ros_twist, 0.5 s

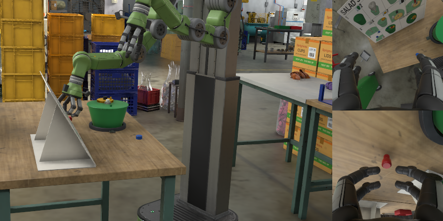R 650 -165 42, 34 3 -94, -5 100 1, 29, tips 18 -22 130, 18 23 130, -18 23 130, -18 -24 130. L 631 247 371, 34 3 -94, -72 -63 -28, 126, tips 18 74 147, 18 -74 147, -18 -74 147, -18 74 147. Base. Camera 1699 1610 572, -66 -71 -23, -74 67 5

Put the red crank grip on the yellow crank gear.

right_twist: {linear: {x: 0.001, y: 0.000, z: -0.039}, angular: {x: 0.00, y: -0.01, z: 0.02}}
right_gripper: {position: 0.030}
right_thumb: {thumb_x: -0.001, thumb_y: 0.000, thumb_z: 0.000}
right_index: {index_x: 0.000, index_y: -0.004, index_z: 0.001}
right_middle: {middle_x: 0.000, middle_y: -0.003, middle_z: 0.001}
right_ring: {ring_x: 0.000, ring_y: 0.003, ring_z: 0.001}
left_twist: {linear: {x: 0.000, y: 0.000, z: 0.000}, angular: {x: 0.00, y: 0.00, z: 0.00}}
left_gripper: {position: 0.126}
left_thumb: {thumb_x: 0.000, thumb_y: 0.000, thumb_z: 0.000}
left_index: {index_x: 0.000, index_y: 0.000, index_z: 0.000}
left_middle: {middle_x: 0.000, middle_y: 0.000, middle_z: 0.000}
left_ring: {ring_x: 0.000, ring_y: 0.000, ring_z: 0.000}
cmd_vel: {linear: {x: 0.000, y: 0.000}, angular: {z: 0.000}}
